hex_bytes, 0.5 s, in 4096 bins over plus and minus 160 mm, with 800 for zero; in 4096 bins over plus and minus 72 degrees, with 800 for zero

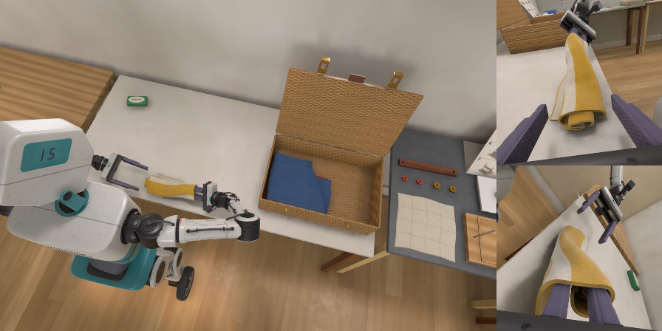R -258 1344 527, -87 33 37, 4 -71 71, 21. L -476 1346 584, 91 35 -22, -24 0 -97, 100. Base. Camera 1412, 3 90 44, 100 -3 0

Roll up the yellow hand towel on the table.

800800800800800800D6F797806AD18028657FF2F5800800800
